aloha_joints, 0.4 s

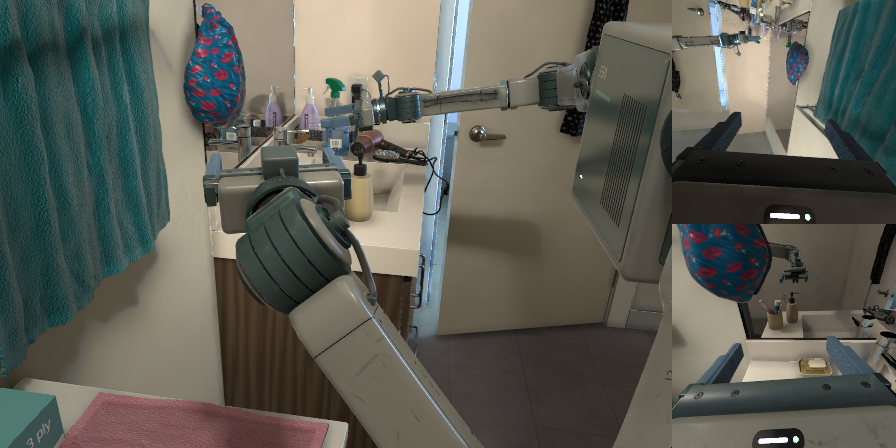R joints -10 78 86 -5 9 -100, 633 -667 268, 98 9 -17, 9 -100 3, 110. L joints 23 36 119 -72 59 -36, 540 193 413, 33 -94 4, 94 33 -2, 110. Torso joints 822. Camera 381 760 597, 14 -91 -40, -99 -16 2
[0.399, 0.627, 2.072, -1.256, 1.029, -0.637, 1.00, -0.172, 1.364, 1.505, -0.083, 0.152, -1.741, 1.00, 0.822]

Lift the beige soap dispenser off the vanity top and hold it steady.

[0.448, 0.199, 1.922, -1.257, 1.033, -0.851, 1.00, -0.075, 1.356, 1.190, -0.436, 0.802, -1.471, 1.00, 0.822]
